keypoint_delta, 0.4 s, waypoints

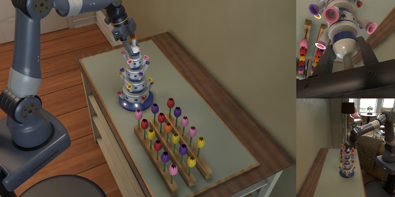R -64 763 1077, 37 91 -17, 41 0 91, 45. Base. Camera 1075, 0 70 71, 100 0 0

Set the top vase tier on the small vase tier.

R499510500505499509497499491 B500500500
